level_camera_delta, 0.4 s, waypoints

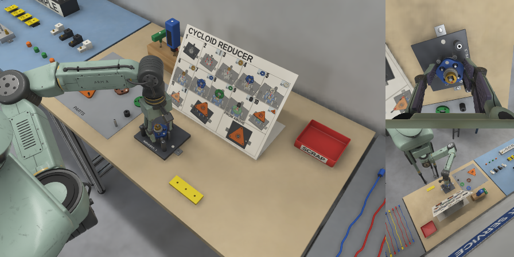R -122 774 636, 0 100 0, -83 0 -55, 57. Base. Camera 831, -1 77 64, 100 2 0

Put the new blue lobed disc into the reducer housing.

R500508500500500500491 B500500500
